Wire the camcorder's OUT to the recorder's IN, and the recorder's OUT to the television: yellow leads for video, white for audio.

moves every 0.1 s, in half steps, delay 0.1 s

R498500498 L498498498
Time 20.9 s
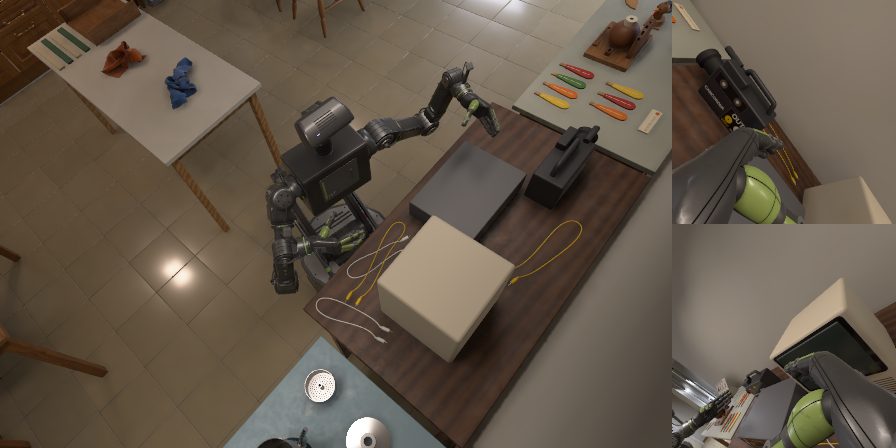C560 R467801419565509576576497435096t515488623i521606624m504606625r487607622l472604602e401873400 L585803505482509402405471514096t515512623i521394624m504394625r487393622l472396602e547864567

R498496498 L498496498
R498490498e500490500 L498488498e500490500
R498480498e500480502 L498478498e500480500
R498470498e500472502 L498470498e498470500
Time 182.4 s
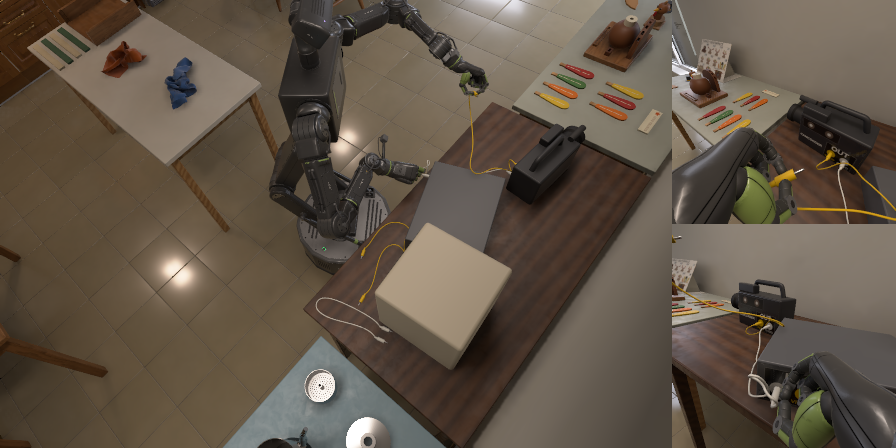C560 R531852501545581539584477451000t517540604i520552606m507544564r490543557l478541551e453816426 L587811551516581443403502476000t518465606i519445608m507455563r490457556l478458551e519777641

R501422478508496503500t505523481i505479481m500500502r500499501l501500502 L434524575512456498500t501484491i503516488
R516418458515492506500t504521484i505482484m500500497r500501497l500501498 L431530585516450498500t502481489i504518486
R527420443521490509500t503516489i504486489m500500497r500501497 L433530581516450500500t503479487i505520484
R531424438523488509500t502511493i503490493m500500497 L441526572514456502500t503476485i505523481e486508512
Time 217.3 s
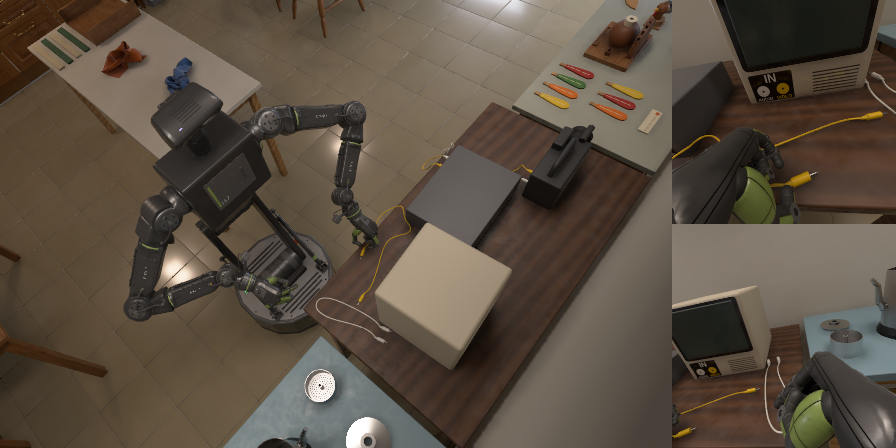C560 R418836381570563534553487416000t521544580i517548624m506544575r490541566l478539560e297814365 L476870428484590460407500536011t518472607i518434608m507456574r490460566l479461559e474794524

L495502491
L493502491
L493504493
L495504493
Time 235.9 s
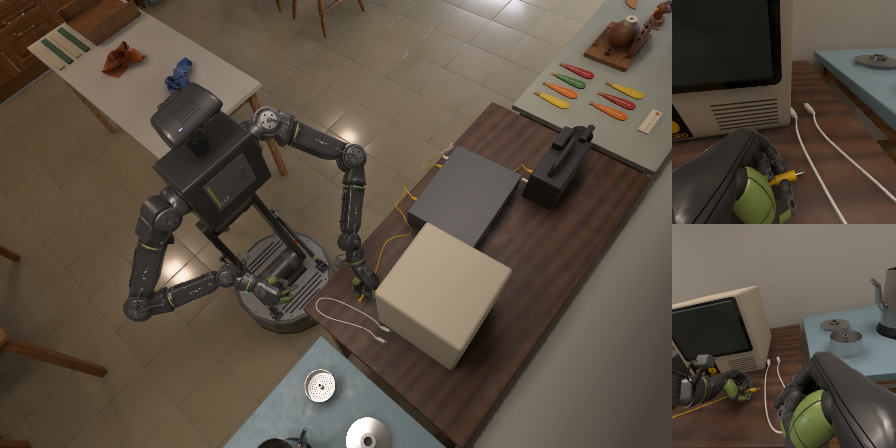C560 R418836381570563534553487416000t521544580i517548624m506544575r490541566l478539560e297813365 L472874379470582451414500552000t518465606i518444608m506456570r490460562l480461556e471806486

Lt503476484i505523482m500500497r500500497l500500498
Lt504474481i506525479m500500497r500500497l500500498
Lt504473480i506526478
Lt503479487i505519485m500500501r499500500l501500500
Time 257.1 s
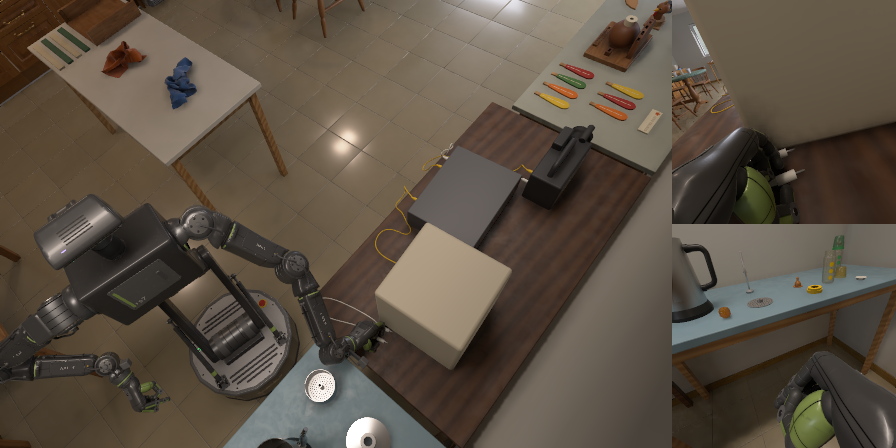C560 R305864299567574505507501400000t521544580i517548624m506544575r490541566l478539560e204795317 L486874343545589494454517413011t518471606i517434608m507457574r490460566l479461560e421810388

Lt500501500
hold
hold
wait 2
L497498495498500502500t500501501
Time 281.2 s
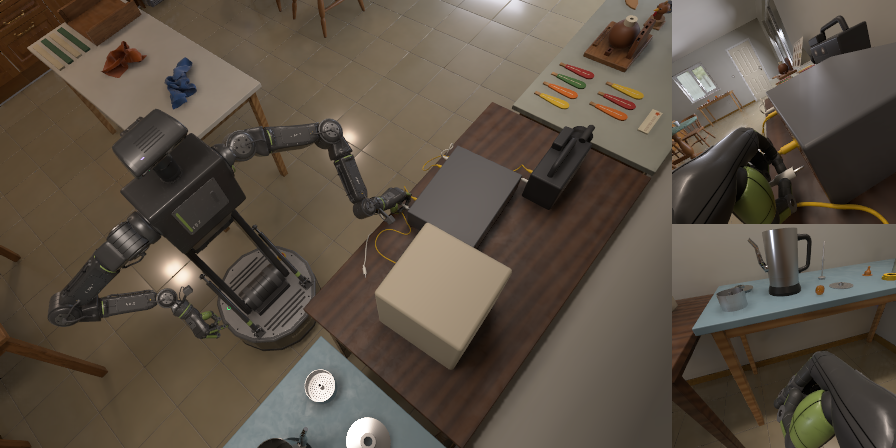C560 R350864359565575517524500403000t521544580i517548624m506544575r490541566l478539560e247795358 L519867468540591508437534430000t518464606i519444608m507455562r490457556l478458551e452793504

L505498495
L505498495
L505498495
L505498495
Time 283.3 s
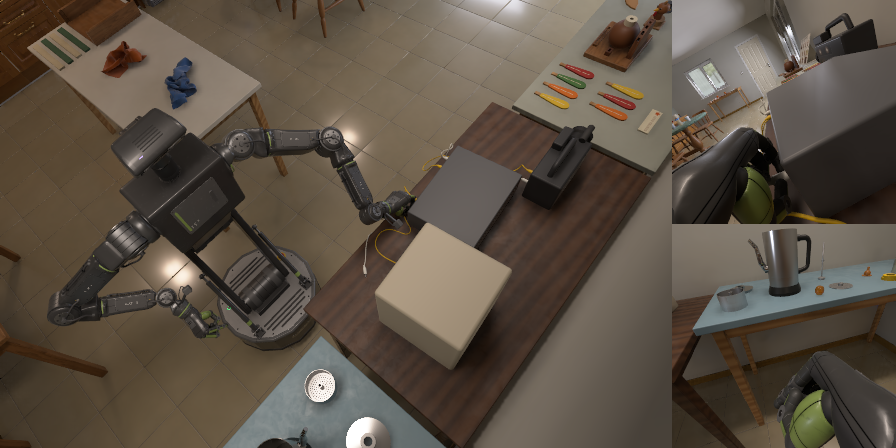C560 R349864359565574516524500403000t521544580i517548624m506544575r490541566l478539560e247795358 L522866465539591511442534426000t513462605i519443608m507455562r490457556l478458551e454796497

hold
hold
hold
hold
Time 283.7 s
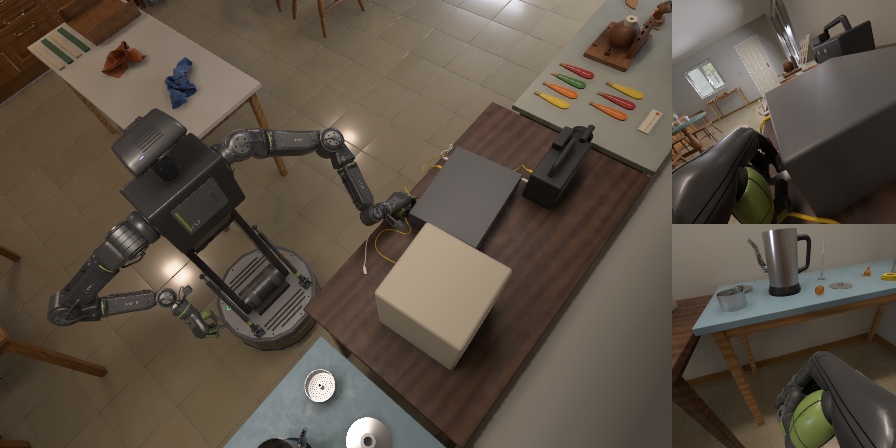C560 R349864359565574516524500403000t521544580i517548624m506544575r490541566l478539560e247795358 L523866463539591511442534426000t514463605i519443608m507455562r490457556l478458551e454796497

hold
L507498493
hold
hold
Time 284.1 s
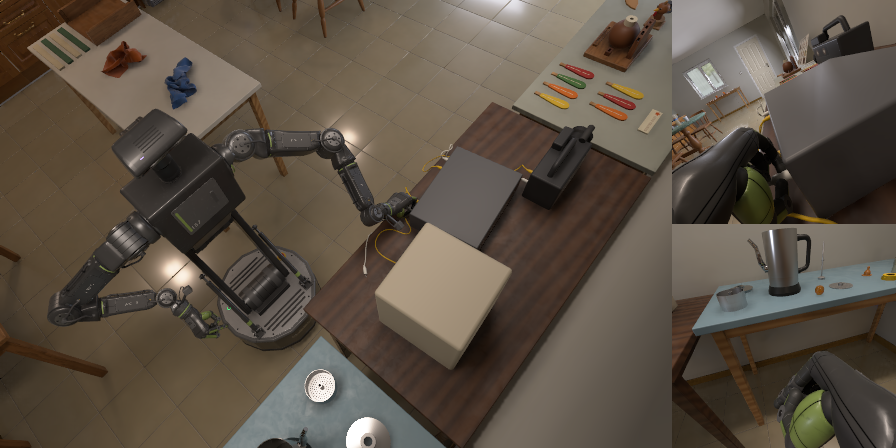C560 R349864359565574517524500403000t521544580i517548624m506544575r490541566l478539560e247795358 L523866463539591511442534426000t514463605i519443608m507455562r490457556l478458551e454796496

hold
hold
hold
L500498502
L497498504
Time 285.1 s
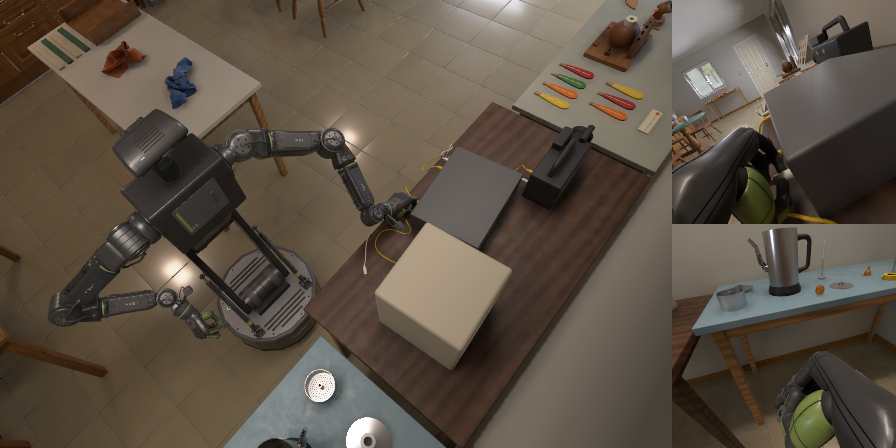C560 R350864359565575517524501403000t521544580i517548624m506544575r490541566l478539560e247795358 L523866463539591510441534426000t516463605i519443608m507455562r490457556l478458551e454796497

L495498505
L491498507
L489498508
L489496508
L487496508
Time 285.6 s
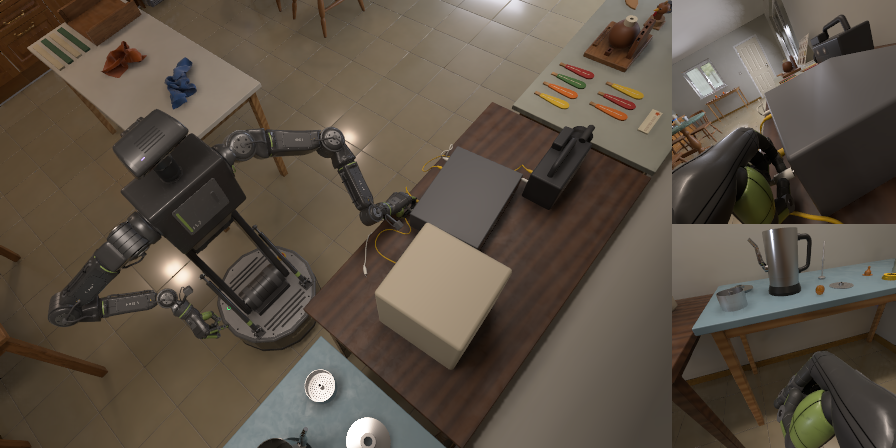C560 R350864359565575517524501403000t521544580i517548624m506544575r490541566l478539560e247795358 L522866464539591510441534426000t516463605i519443608m507455562r490457556l478458551e453796499

L487496508
hold
hold
hold
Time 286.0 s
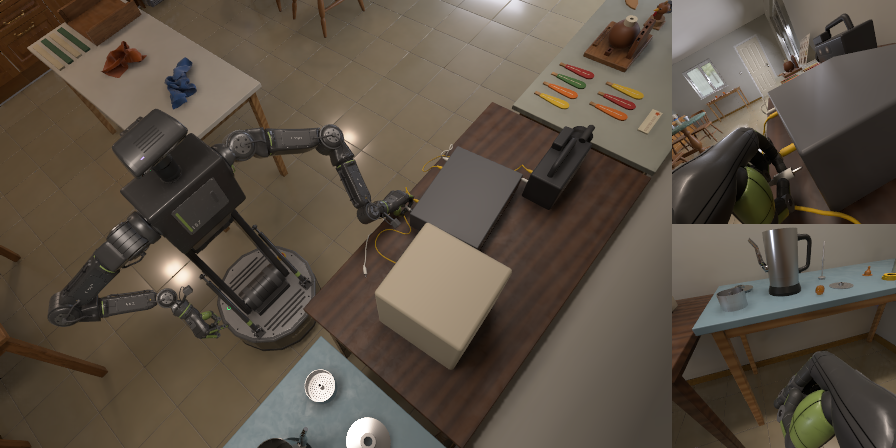C560 R350864359565574517524500403000t521544580i517548624m506544575r490541566l478539560e247795358 L521866465539591511441534426000t516463605i519443608m507455562r490457556l478458551e453795500

hold
hold
R514488488500496502500 L487490508497498495500
R530476476500494502500 L476482515494498489500
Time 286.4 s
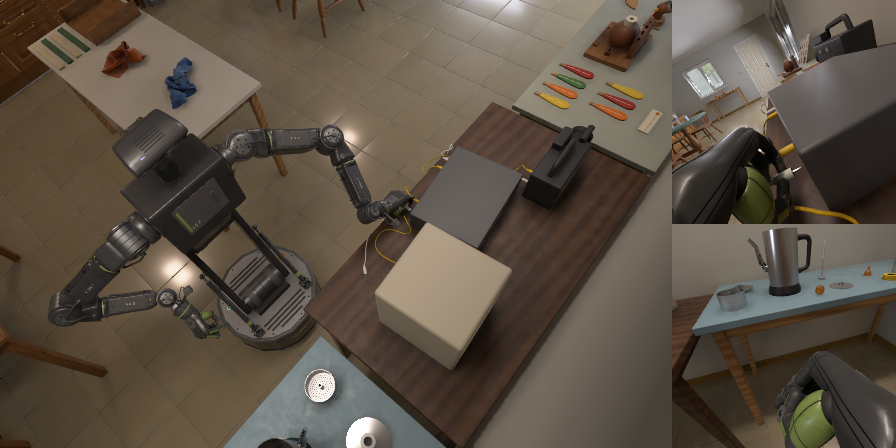C560 R351863358564575517525501403000t521544580i517548624m506544575r490541566l478539560e247795357 L520865466541591510442534426000t516463605i519443608m507455562r490457556l478458551e453795501

R542468464497490504500 L471480518492500489500
R553462455497488504500 L473484516492500489500
R562452449497484504500 L484490510
R568442448497482506500
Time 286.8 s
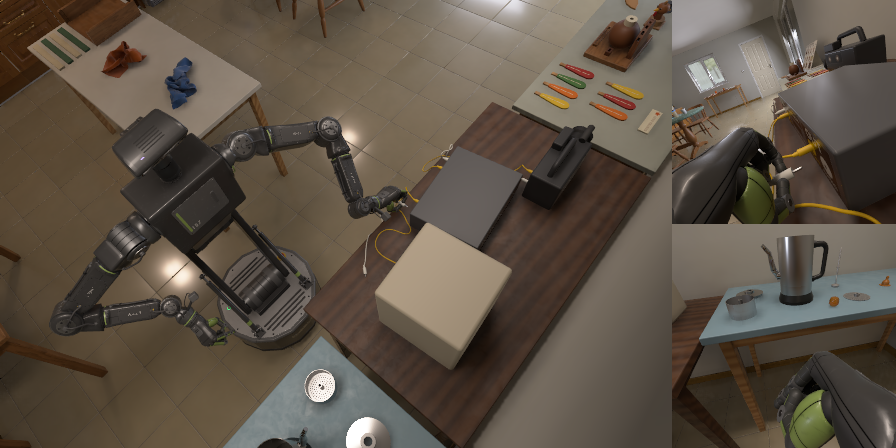C560 R362855349560577522535500406000t521544580i517548624m506544575r490541566l478539560e254794348 L515862469547588505445534424000t516463605i519443608m507455562r490457556l478458551e451793508

R567430455497480506500
R563422469499476506500
R555414484497474506500
R548410493497474504500
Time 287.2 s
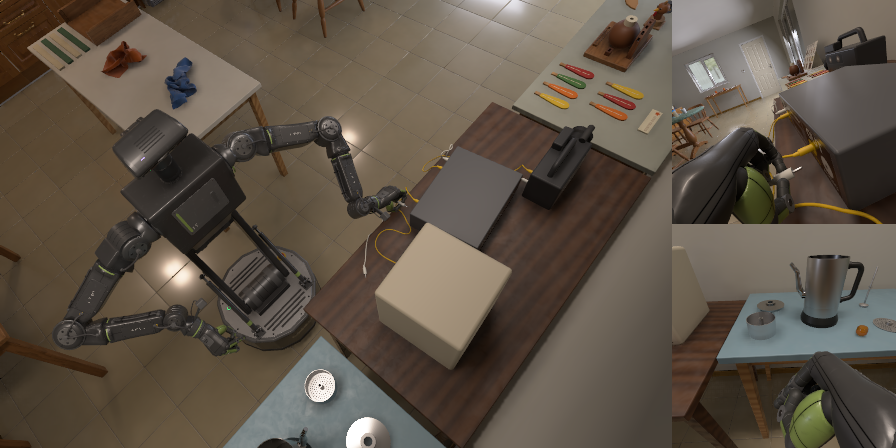C560 R376839342551580530551500414000t521544580i517548624m506544575r490541566l478539560e263790337 L515862468547588505445534424000t516463605i519443608m507455562r490457556l478458551e451792507

R540418500498476502500
R534432501500480502500
R524450502500484502500
R516464500500488500500
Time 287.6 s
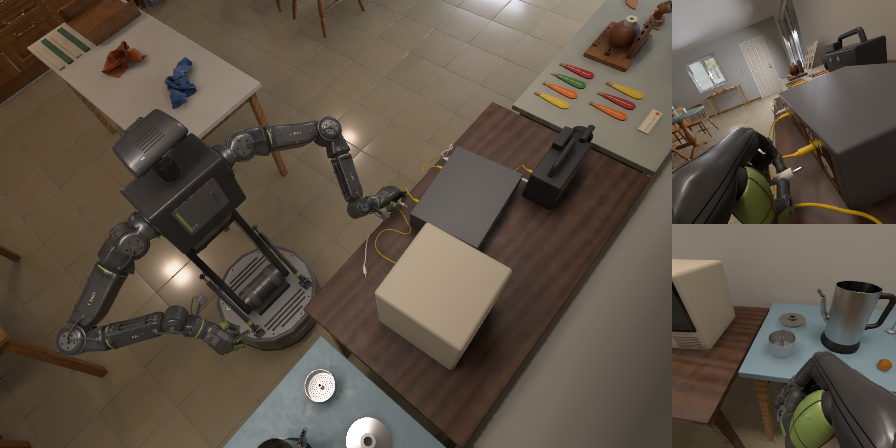C560 R384824342544582537564500423000t521544580i517548624m506544575r490541566l478539560e270788332 L515862469547588505445534424000t516463605i519443608m507455562r490457556l478458551e451792508

R506480501500494500500
R500492500 Lt504475481i506526478
hold
hold
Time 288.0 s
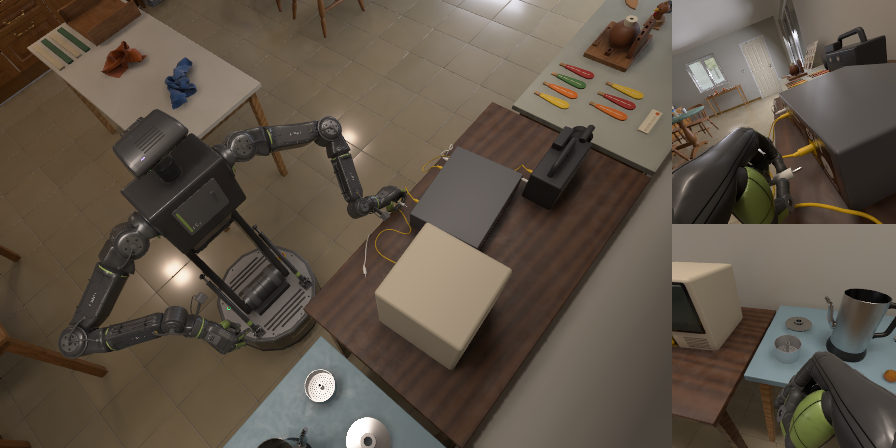C560 R385821342543582538566500425000t521544580i517548624m506544575r490541566l478539560e271788331 L515862469547588505445534424000t515463605i519443608m507455562r490457556l478458551e451792508

hold
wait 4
L498496500
L496496497e505494495 B500500501
L497498493 B501501502
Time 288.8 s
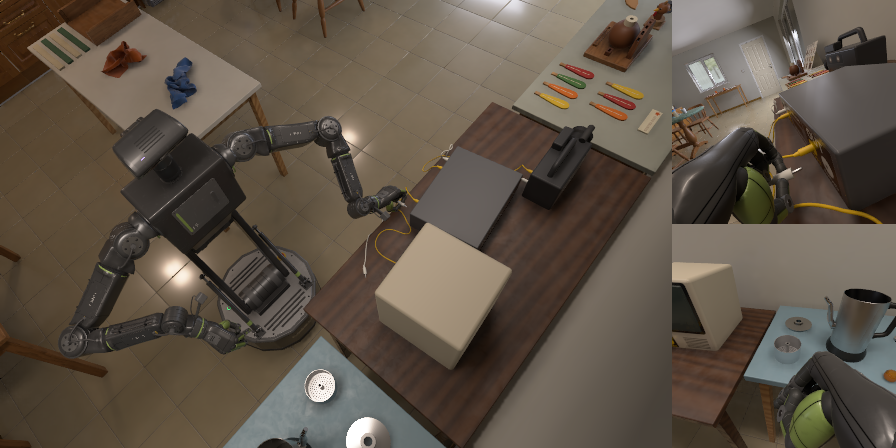C560 R385821342543582538566500425000t521544580i517548624m506544575r490541566l478539560e271788331 L515862468547588505445534424000t515463605i519443608m507455562r490457556l478458551e452792507

L497498491500502500500 B502502504
R498500502 L496498489 B502502505
L494498485500502500500 B502502506
L492498483500504500500 B502502507
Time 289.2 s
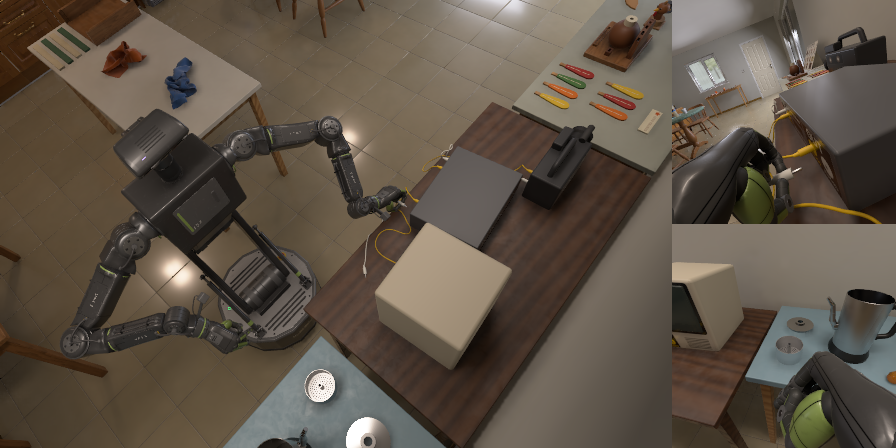C560 R387822343543582539567500426000t521544580i517548624m506544575r490541566l478539560e274788330 L515862468547588506445534424000t515463605i519443608m507455562r490457556l478458551e452792508

L493498481500504500500 B503503509
L491498476500504500500 B503503510
L492498474500504500500 B504504510
L492498473500504500500 B504504511
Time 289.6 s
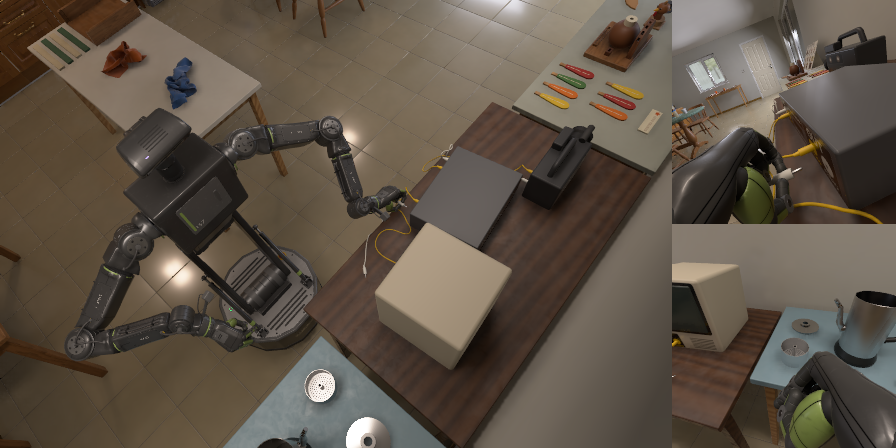C560 R392822344542582540569500428000t521544580i517548624m506544575r490541566l478539560e279788328 L515862468547588506445534424000t515463605i519443608m507455562r490457556l478458551e453794509

L490498470500506500500 B504504513
L489498468500506500500 B505505514
L489496466500506498500 B506505515
L489498462498506500500 B506506516
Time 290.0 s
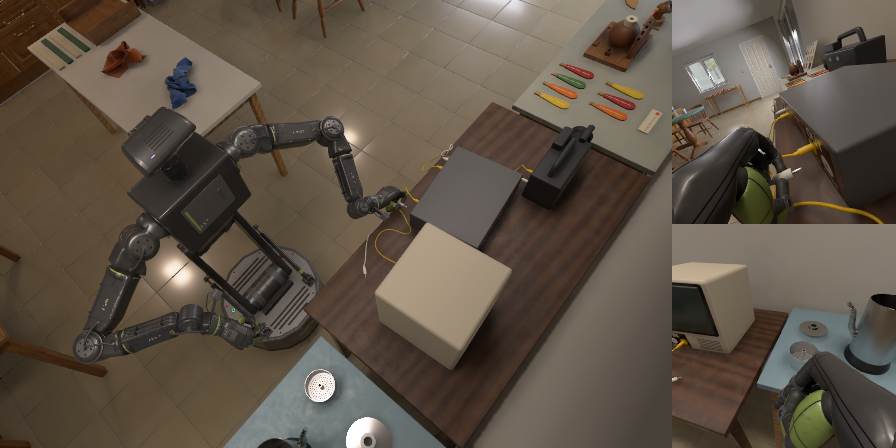C560 R398822346540582541572500430000t521544580i517548624m506544575r490541566l478539560e287788326 L515862468547588506445534424000t515463605i519443608m507455562r490457556l478458551e454796510

L488500460498506500500 B505506516
L486498457500508500500 B506506517
L486496457500508500500t504476481 B506506518
R498498500 L485498453500508500500e508506475 B507507519
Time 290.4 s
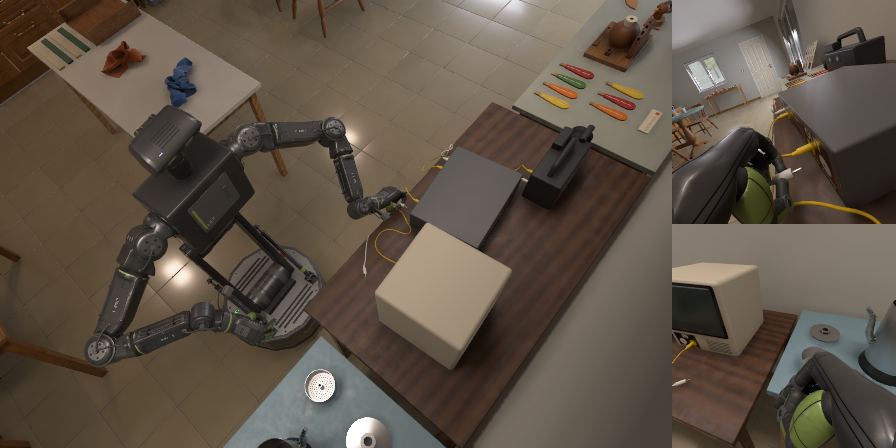C560 R407822350538582543575500434000t521544580i517548624m506544575r490541566l478539560e297788324 L515862468547588505445534424000t515463605i519443608m507455562r490457556l478458551e454799512

L485498451500508500500 B507507520
L485498451500508500500t504479484i505524481 B507507521
L483498451500508500500t503483488i504521485m500499498r500499498l500499499 B507507522
L483498449500510500500t502486492i503517489 B508508522
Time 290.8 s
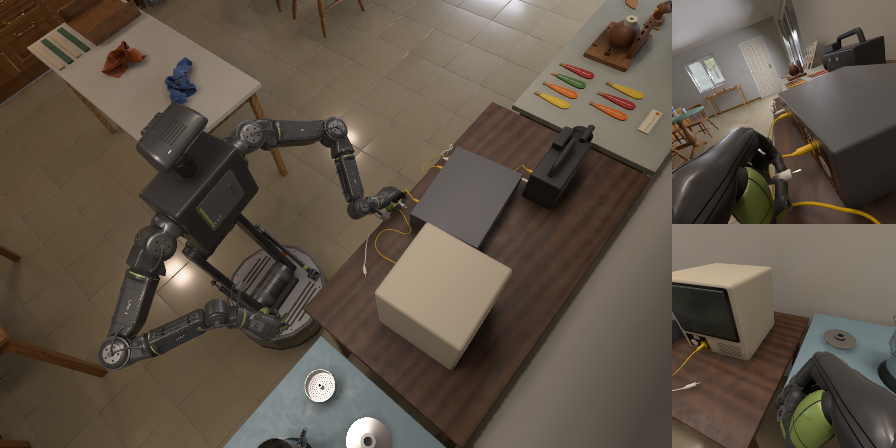C560 R417822354535582546579500439000t521544580i517548624m506544575r490541566l478539560e310788321 L515862468547588506445534424000t513463605i519444608m507455562r490457556l477458551e456801513

L484498447500510500500t502489494i502514492r500500499 B508508522
L484498445500508500500m500500501l501500500 B508508523
L484498445500510500500e507508467 B508508523
L482498445498510498500e509506467 B508508523
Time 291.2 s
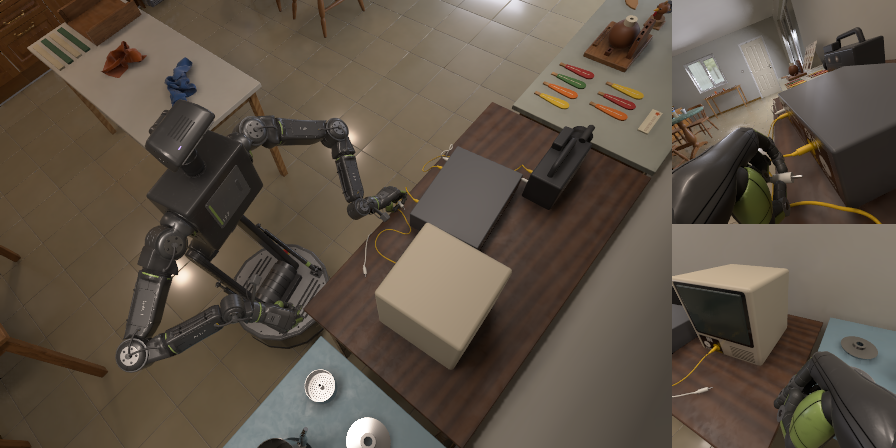C560 R428822360532582548583500445000t521544580i517548624m506544575r490541566l478539560e323788320 L515862468547588506445534424000t511464605i520445608m507454561r490456554l477457550e457804514

L482498443498510498500 B508508524
L482498443500510500500t505488493i501512492r500500501l501501501 B508509524
L482498445500510500500 B509509524
L482498445500510500500 B509509525
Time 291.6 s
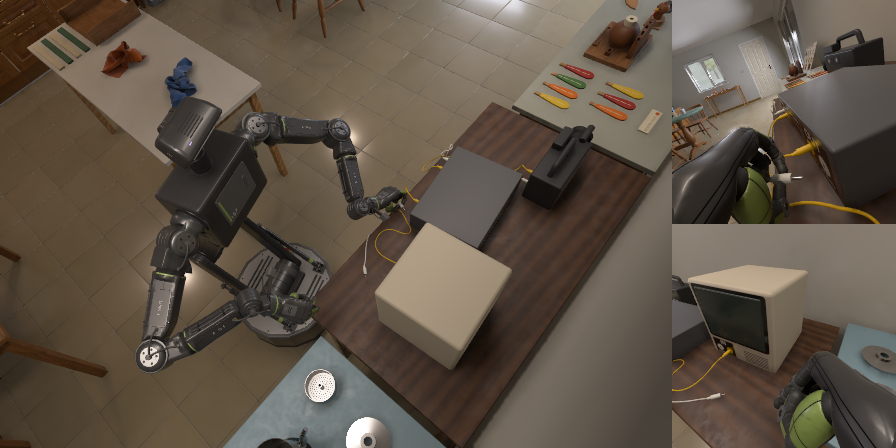C560 R439822367528582550587500451000t521544580i517548624m506544575r490541566l478539560e338788319 L515862467548588505445535424000t511464605i520445608m507454562r490456555l478458550e458806516

L482500443500510500500 B508508525
L481498440500510500500e506508460 B508508524
L480496442500510500500e508504461 B509508524
L482496443500510500500t506488493m500501501 B509509525
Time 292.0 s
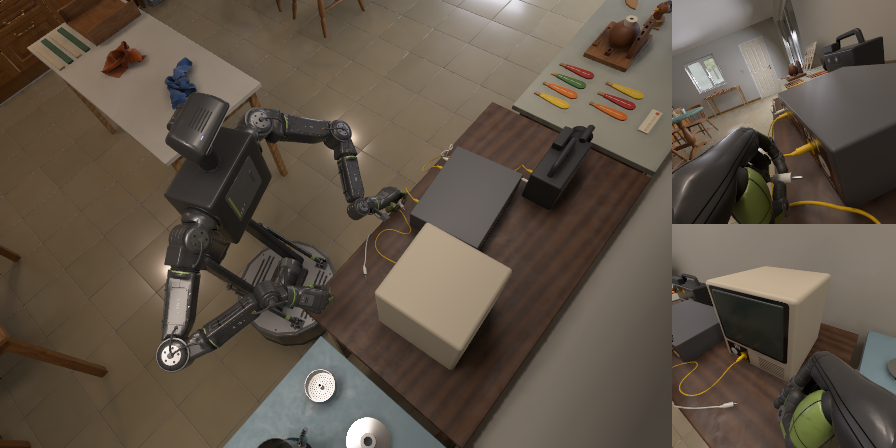C560 R450822375524582552591500458000t521544580i517548624m506544575r490541566l478539560e353788319 L515862467547588505445535424000t511464605i520445608m507454562r490456555l478458550e459808516

L484500445500510500500 B508509524
L482500445498510500500 B508509524
L480498444498510500500 B508508523
L482498445500508500500e506504460 B508508523
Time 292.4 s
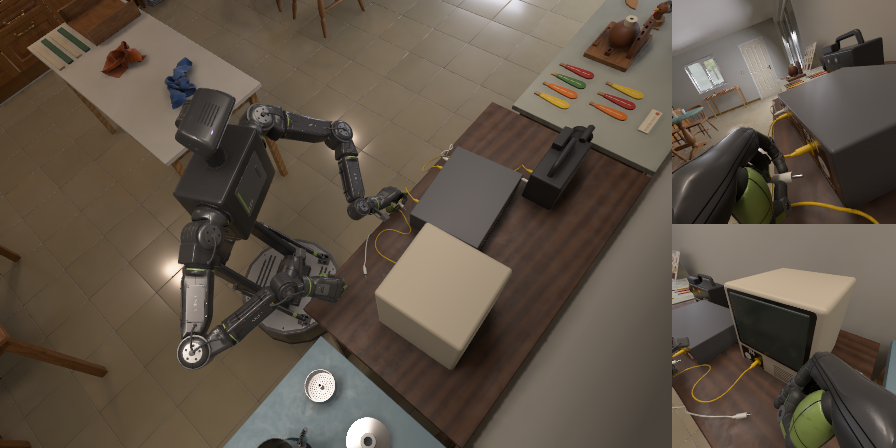C560 R460822384520582554594500465000t521544580i517548624m506544575r490541566l478539560e367788321 L515862468547588505444534424000t512464605i520445608m507455563r490456555l478458550e459811517

L484498447500508500500 B508508523
L483498449500510500500 B508508523
L483498449500510500500 B508507522
L485498451500508500500 B507507521
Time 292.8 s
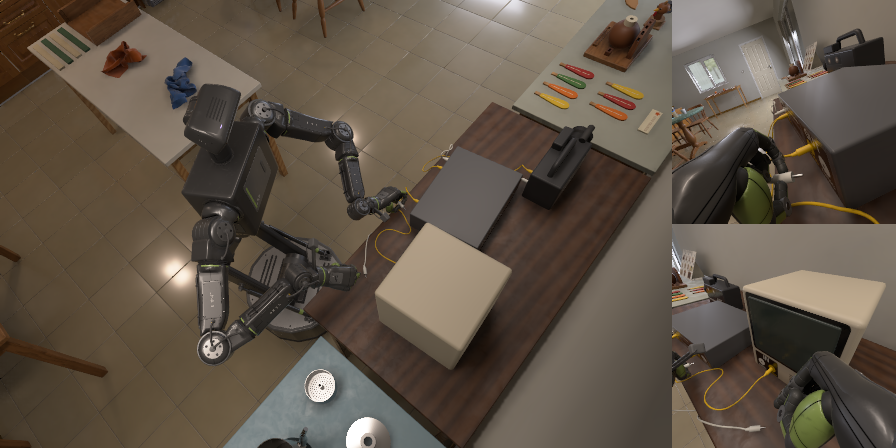C560 R469822392516582555596500471000t521544580i517548624m506544575r490541566l478539560e380788323 L515862468547588506445535424000t512464605i520445608m507455563r490456555l478458550e460812518

L485498453500508500500 B507507520
L484498455498508500500t506487492e505500468 B507507519
L484498455498508500500 B507507519
L488496458500508500500 B506507518
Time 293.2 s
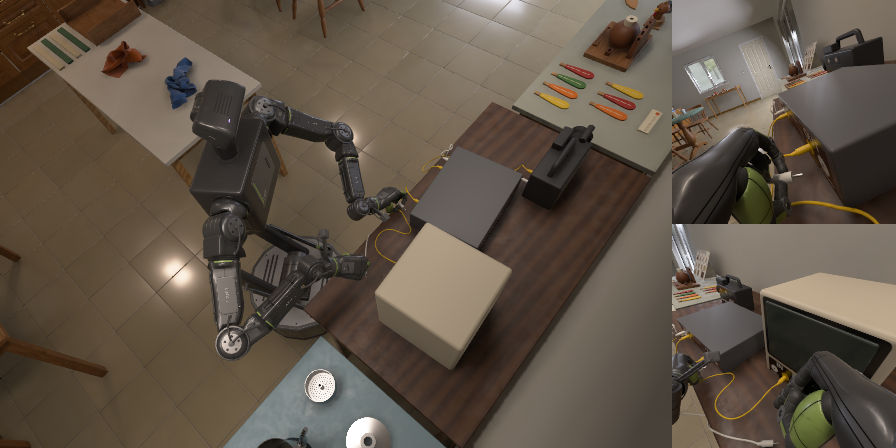C560 R477822401513582556597500477000t521544580i517548624m506544575r490541566l478539560e392788326 L515862467547588505445534424000t513464605i520445608m507455563r490456555l478458550e460813518

L486498461500508500500 B506506518
L485498463500506500500 B506505517
L487498464500506500500 B505505516
L489498464500506500500 B505505514
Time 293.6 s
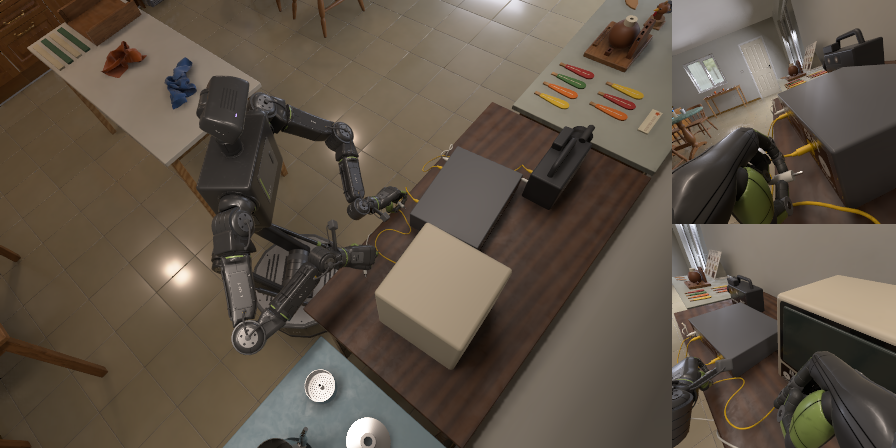C560 R482822408510582557599500483000t521544580i517548624m506544575r490541566l478539560e402788329 L515862467547588506445534424000t514464605i520445608m507455563r490456555l478458550e459814518

L488498470500506500500 B505505513
L490498474e503496480 B505505513
L492498474498504500500 B504504512
L493496477498504500500 B503504511
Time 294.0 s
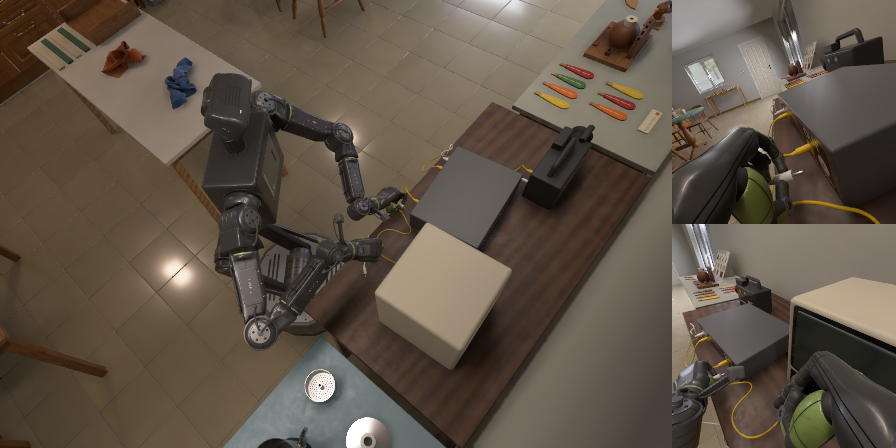C560 R487822414507582557599500487000t521544580i517548624m506544575r490541566l478539560e409788332 L515862468547588506445534424000t514464605i520444608m507455563r490456555l478458550e460814518

L491498478500504500500 B503503509
L491498480500504500500 B503503508
L494498485500504500500 B503502507
L496498489 B502502506
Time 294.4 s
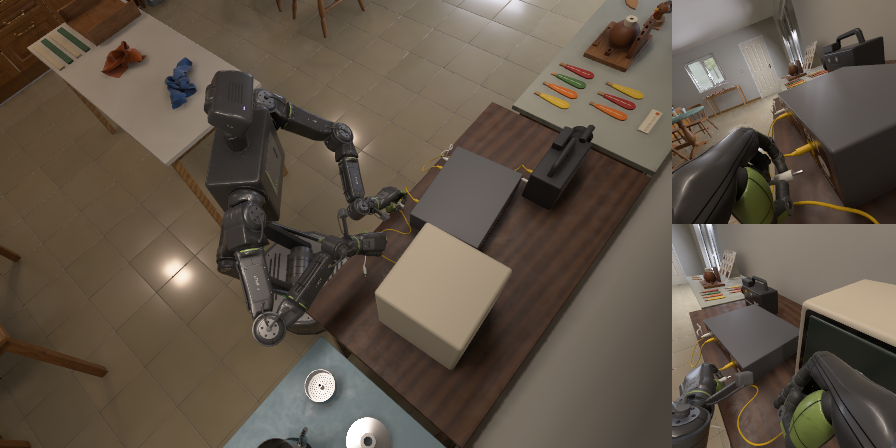C560 R489822418506582557599500490000t521544580i517548624m506544575r490541566l478539560e414788334 L515862468547588505445534424000t514464605i520444608m507455563r490456555l478458550e459815518

L495498491 B502502505
L495496493500502498500 B501501504
L496496497 B501501502
L498498498
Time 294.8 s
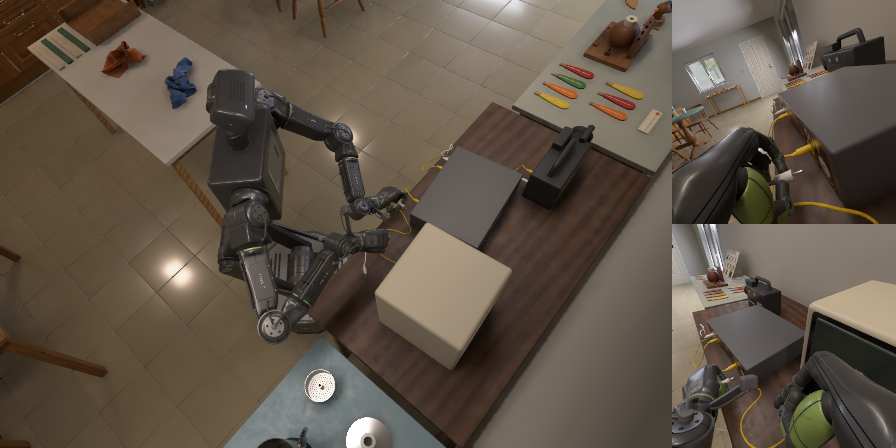C560 R491822421505582557600500491000t521544580i517548624m506544575r490541566l478539560e416788335 L515862468548588506445535424000t515464605i520444608m507455563r490456555l478458550e459815518

hold
hold
hold
hold
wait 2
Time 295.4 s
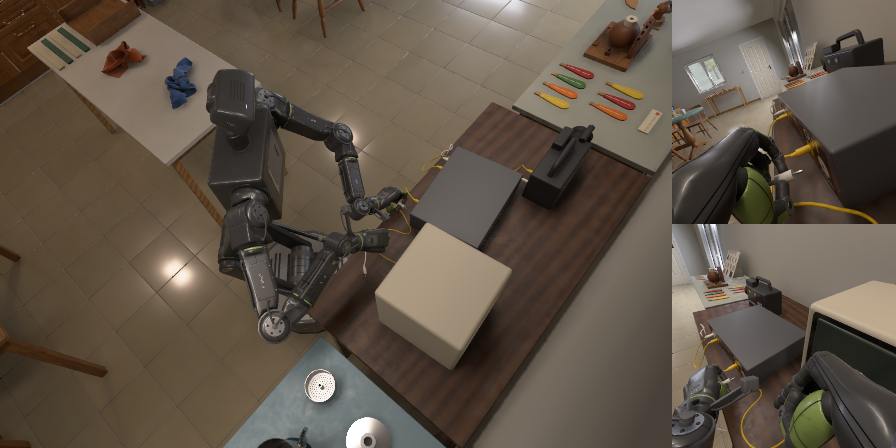C560 R491822421505582557600500491000t521544580i517548624m506544575r490541566l478539560e416788335 L515862468548588505445535424000t515464605i520444608m507455563r490456555l478458550e459815518

R512484516496500499500 L502508502500498500500
R526466532492500501500 L505516505500494500500
R538454546490500501500 L507518505500494500500
R550446558486500500500 L505516505500494502500
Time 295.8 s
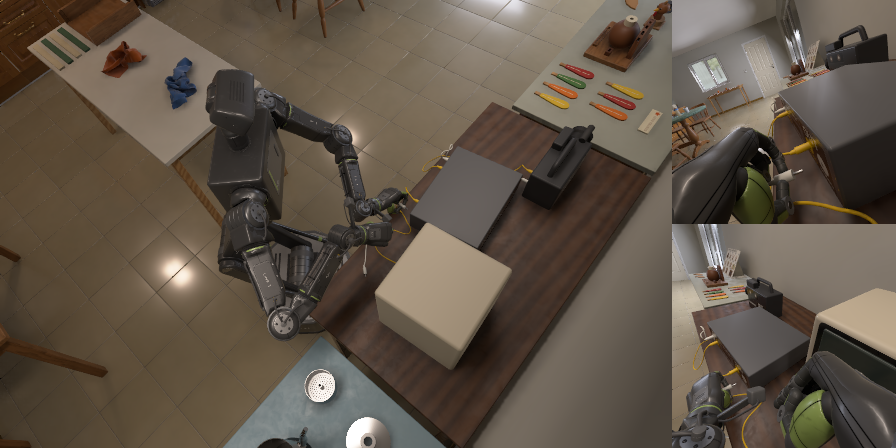C560 R496816426505584553600500491000t521544580i517548624m506544575r490541566l478539560e427794341 L516865468547588507447535423000t515464605i520444608m507455563r490456555l478458550e458816516

R565452564484498502500 L501508504
R581466567482496501500 L500500502
R592488562480494501500
R597506557480492501500e583484581
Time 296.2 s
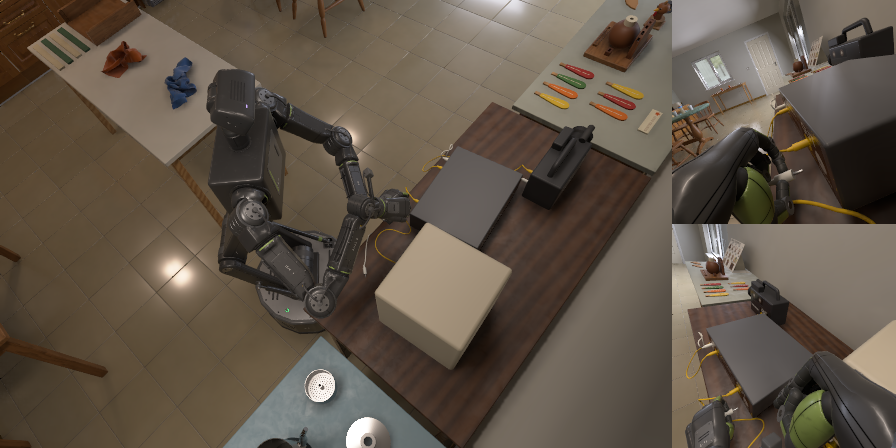C560 R514809440502591541600501494000t521544580i517548624m506544575r490541566l478539560e452796360 L517867469546588508448534422000t515464605i520444608m507455563r490456555l478458550e458816515

R599516553482492499500
R600520549484492498500
R594534546484492498500
R586552545486494498500
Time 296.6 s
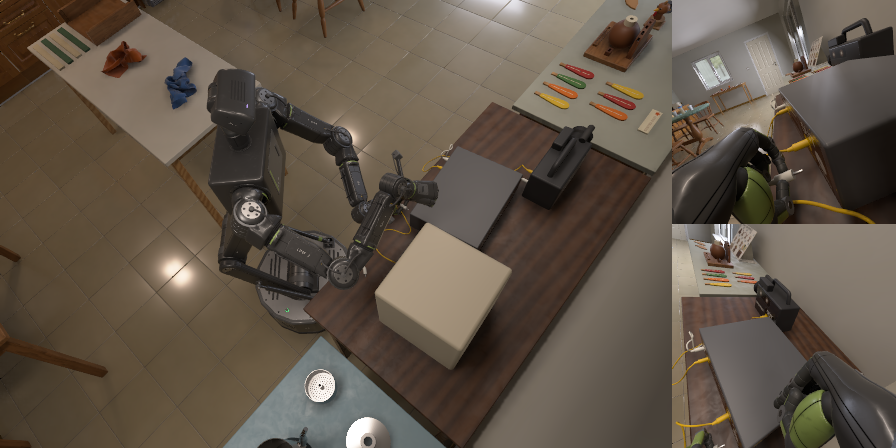C560 R536814450499596529600501501000t521544580i517548624m506544575r490541566l478539560e466792378 L517867468546588508448534422000t515464605i520444608m507455563r490456555l478458550e458816515

R569572539490498497500
R552588528494500497500
R538588520498500498500
R526580514
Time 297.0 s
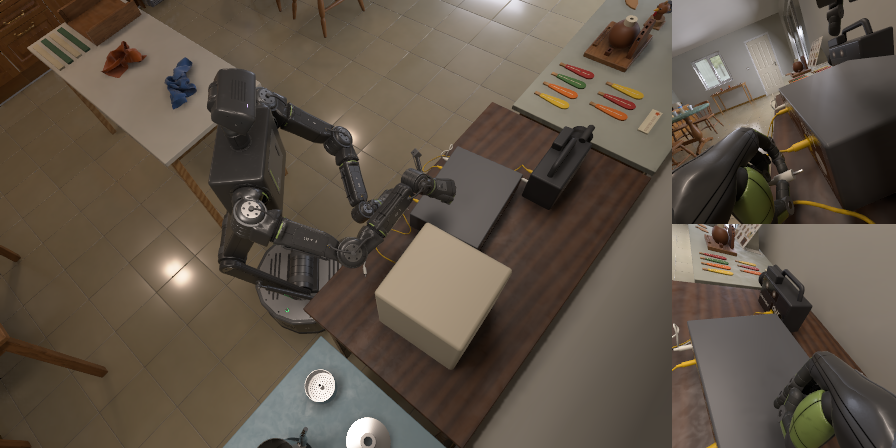C560 R549831458498597524600501503000t521544580i517548624m506544575r490541566l478539560e469795392 L517867468546588508448534422000t515464605i520444608m507455563r490456555l478458550e458816515

R517562509
R510544503e500508516
R504522503
hold
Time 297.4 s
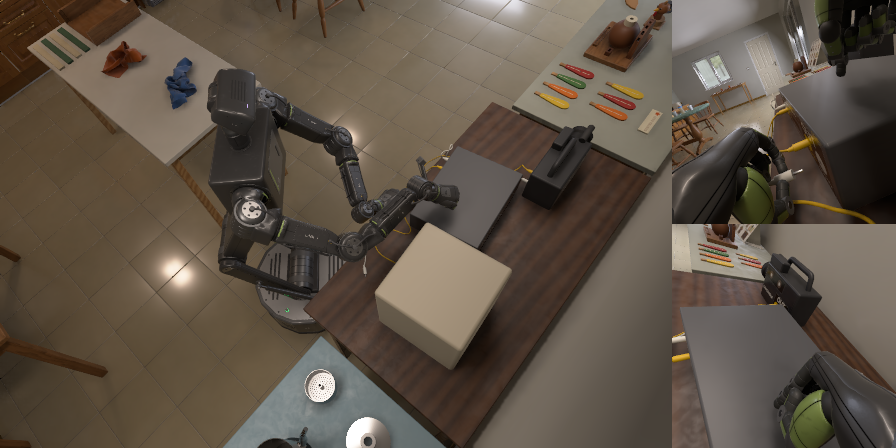C560 R552842459499597524600500503000t521544580i517548624m506544575r490541566l478539560e469797396 L517867468546588508448534422000t515464605i520444608m507455563r490456555l478458550e458816515

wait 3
R498498500
hold
hold
Li501512493
hold
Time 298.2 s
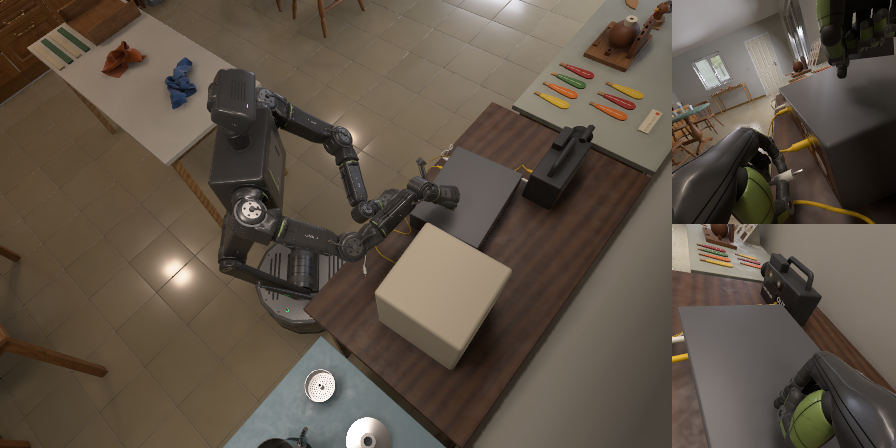C560 R552842459499597524600500503000t521544580i517548624m506544575r490541566l478539560e469798396 L517867468546588508448534422000t515464605i520444608m507455563r490456555l478458550e458816515

hold
hold
hold
hold
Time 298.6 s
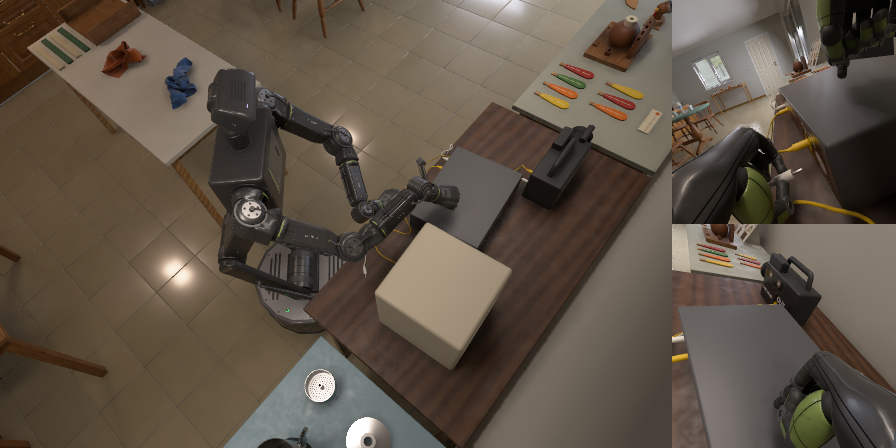C560 R552842459499597524600500503000t521544580i517548624m506544575r490541566l478539560e469798396 L517867468546588508448534422000t515464605i519444609m507455563r490456555l478458550e458816515

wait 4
L500498500
L505498497502502500500
L507498493502504500500
L507498493500504500500
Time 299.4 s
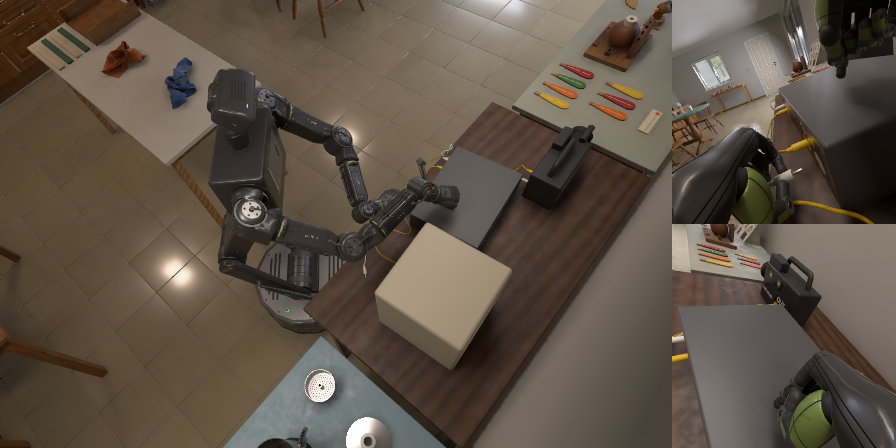C560 R552842459499597524600500503000t521544580i517548624m506544575r490541566l478539560e469798396 L518867468546588508447535423000t515464605i519444609m507455563r490456555l478458550e458816514

L507498495500504500500
L507498495500504500500
L505498495500504500500
L507496495
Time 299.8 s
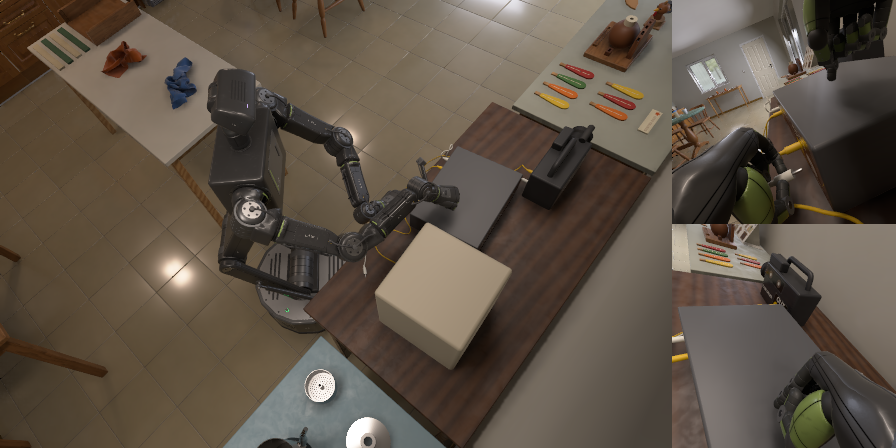C560 R552842459499597524600500503000t521544580i517548624m506544575r490541566l478539560e469798396 L520867466546588507445535424000t515464605i519444609m507455563r490456555l478458550e459815513

L507496495500502500500
L505498495
L505498495
L505496495
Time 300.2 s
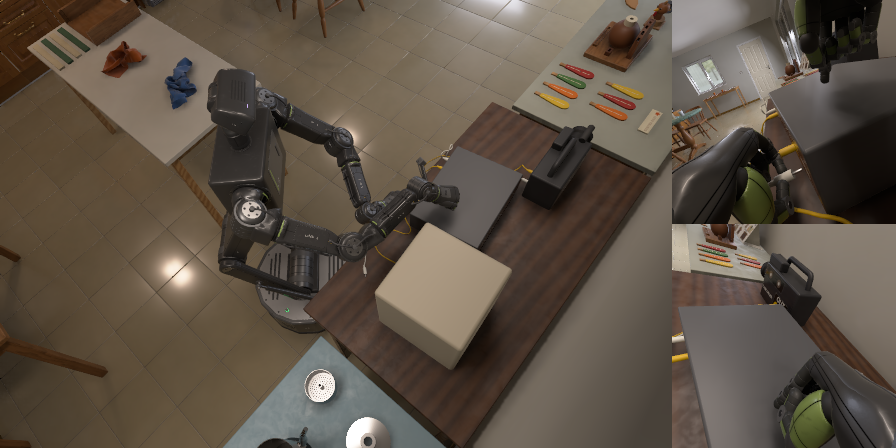C560 R552842459499597524600500503000t521544580i517548624m506544575r490541566l478539560e469798396 L522867465546588506444535425000t515464605i519444609m507455563r490456555l478458550e459815512

L505496497
L505496495t504485491i503514491
L498498500t505482488i504517488
Lt505480487i504519486
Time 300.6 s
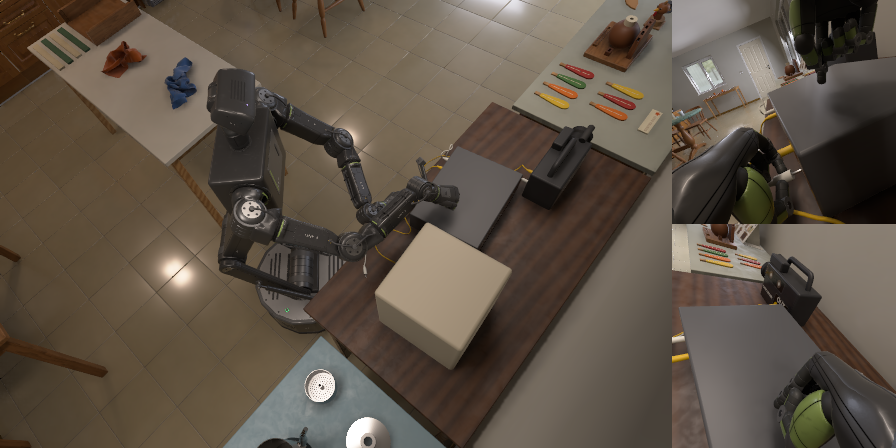C560 R552842460499597524600500503000t521544580i517548624m506544575r490541566l478539560e469798396 L522867465546588507444535425000t514464605i518444609m507455563r490456555l478458550e459815511

hold
hold
hold
hold
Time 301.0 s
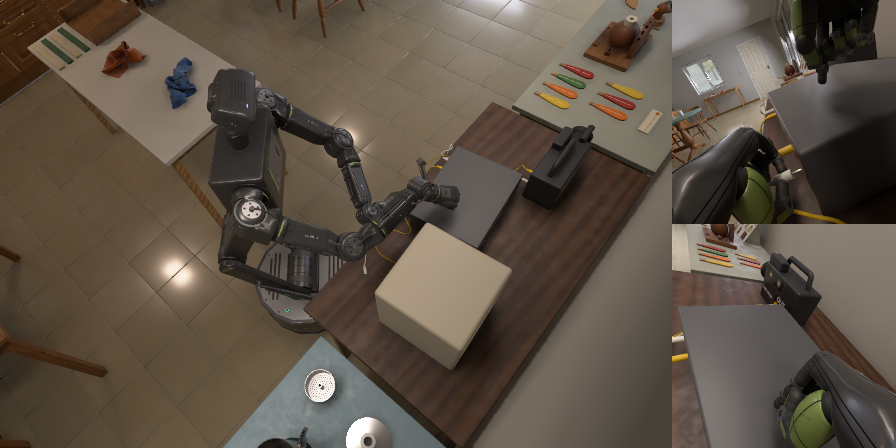C560 R552842459499597524600500503000t521544580i517548624m506544575r490541566l478539560e469798396 L522867465546588506444535425000t514464605i519444609m507455563r490456555l478458550e459815512

L495496503t505479486i504520485
L491496507t506477483i505522482
L489498508t506476482i505523481
L489500506
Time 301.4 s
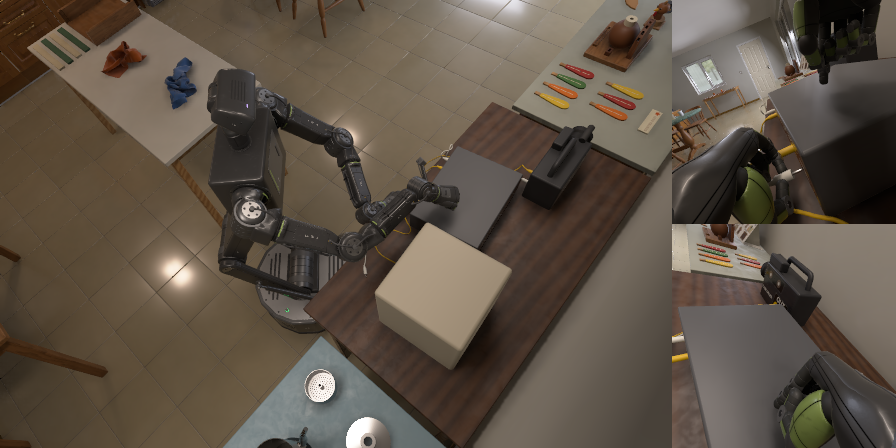C560 R552842459499597524600500503000t521544580i517548624m506544575r490541566l478539560e469798396 L521867465546588506444535425000t515464605i519444608m507455563r490456555l478458550e459815513

L491498505
L495498503
hold
hold
